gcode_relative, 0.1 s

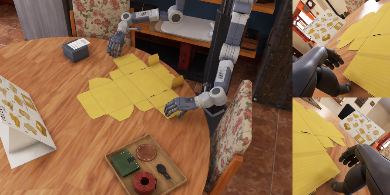R 526 -268 28, 34 25 -91, 73 53 42, 50, tips 15 15 124, 21 79 125, 4 80 125, -12 80 122, -28 82 109. L 527 310 28, 34 -25 -91, -73 53 -42, 50, tips 15 -15 125, 21 -80 125, 4 -80 125, -12 -80 122, -28 -82 109. Base. Camera 1182 1053 1038, -41 -61 -68, -84 54 2

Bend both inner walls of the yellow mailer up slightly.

T1 G91 G1 X0.2 Y3.0 Z-0.2 A0.0 B0.0 C0.0 S50.6
T2 G91 G1 X-0.1 Y-2.6 Z-0.2 A0.0 B0.0 C0.0 S51.6
